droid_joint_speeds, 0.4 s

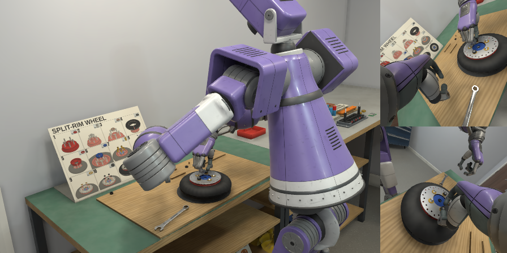R joints 56 32 -65 87 93 -64 -66, 378 -20 67, -8 11 -99, -21 97 13, 6, tips 17 32 107, 18 62 108, 7 44 74, -10 40 66. L joints 25 66 -40 129 39 -52 27, 357 196 122, 0 0 -100, -86 51 0, 9, tips 17 -30 106, 18 -64 108, 6 -43 74, -10 -40 66. Torso joints 516. Base. Camera -591 967 709, 69 -65 -31, -70 -71 -5

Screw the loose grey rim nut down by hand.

[-0.13, 0.17, 0.01, 0.34, -0.41, 0.39, 0.88, 0.99, 0.000, 0.000, -0.001, 0.001, -0.012, 0.000, 0.000, 0.000, 0.000, 0.000, 0.000, 0.000, 0.00, 0.00, 0.00, 0.00, 0.00, 0.00, 0.00, 0.91, 0.000, 0.000, 0.000, 0.000, 0.000, 0.000, 0.000, 0.000, 0.000, 0.000, 0.000, 0.000, 0.000, 0.000, 0.000, 0.000]
